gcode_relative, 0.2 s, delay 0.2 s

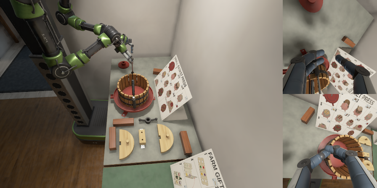R 423 11 290, 54 -11 -83, 34 -88 34, 0, tips 0 -6 143, 12 -3 141, -12 15 145. L 393 166 240, 42 -8 -91, 86 36 36, 28, tips 0 23 145, 12 -22 146, -12 -22 146. Base. Camera 520 -830 950, -2 63 -78, 100 4 1

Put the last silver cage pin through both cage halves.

T1 G91 G1 X-0.1 Y-0.1 Z-10.3
T2 G91 G1 X0.0 Y0.0 Z0.0 A0.0 B0.0 C0.0 S27.6
